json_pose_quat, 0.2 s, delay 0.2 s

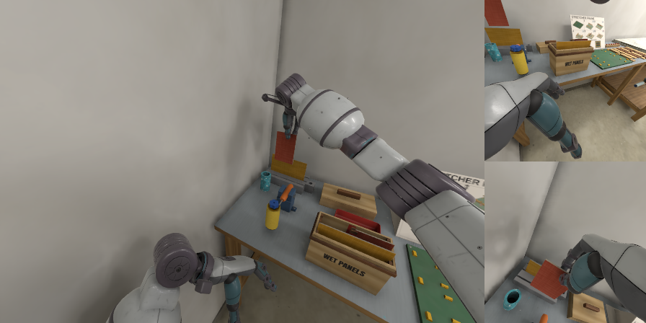R 957 -159 334, 6 -2 -100, 87 -50 6, 0, tips 23 49 151, 31 69 153, 6 68 151. L 375 -11 97, -40 -41 -82, -78 62 7, 119, tips 21 14 152, 30 -130 154, 6 -130 154. Base. Camera 171 6 645, 86 6 -51, 7 -100 0
{"right": {"position": [0.957, -0.159, 0.334], "rotation": [0.024, 0.864, 0.502, 0.024], "gripper": 0.000, "thumb": [0.023, 0.049, 0.151], "index": [0.031, 0.069, 0.153], "middle": [0.006, 0.068, 0.151]}, "left": {"position": [0.375, -0.011, 0.097], "rotation": [0.283, 0.426, -0.854, 0.100], "gripper": 0.119, "thumb": [0.021, 0.014, 0.152], "index": [0.030, -0.130, 0.154], "middle": [0.006, -0.130, 0.154]}, "base": [0.000, 0.000, 0.000]}

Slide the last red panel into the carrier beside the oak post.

{"right": {"position": [0.858, -0.194, 0.336], "rotation": [0.018, 0.859, 0.511, 0.021], "thumb": [0.026, 0.066, 0.145], "index": [0.030, 0.062, 0.151], "middle": [0.006, 0.062, 0.148]}, "left": {"position": [0.375, -0.011, 0.098]}}
